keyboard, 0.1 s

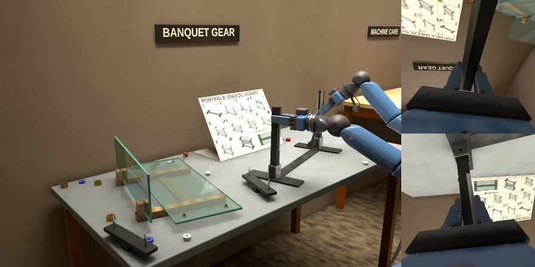R 573 342 1684, -56 70 44, -62 0 -79, 29. L 276 289 1310, -80 0 60, -60 1 -80, 29. Base. Camera 532, -1 25 97, 100 2 0

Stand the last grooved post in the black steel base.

R> z19 L> z18
